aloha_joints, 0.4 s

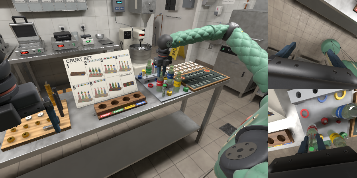R joints 115 38 -101 115 -71 86 -92, 651 -69 991, 0 0 -100, -22 -98 0, 27. L joints 36 121 -19 115 121 -97 12, 440 647 1144, 0 0 -100, 0 -100 0, 110. Torso joints 493. Base. Camera 142 589 1402, 65 -54 -54, -64 -77 0
[0.628, 2.105, -0.339, 2.001, 2.108, -1.688, 0.208, 1.00, 2.001, 0.662, -1.758, 2.013, -1.234, 1.497, -1.614, 0.24, 0.493, 0.000, 0.000, 0.000]

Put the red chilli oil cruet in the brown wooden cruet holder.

[0.630, 2.105, -0.344, 2.003, 2.106, -1.686, 0.208, 1.00, 2.059, 0.654, -1.717, 1.970, -1.161, 1.559, -1.636, 0.00, 0.494, 0.000, 0.000, 0.000]
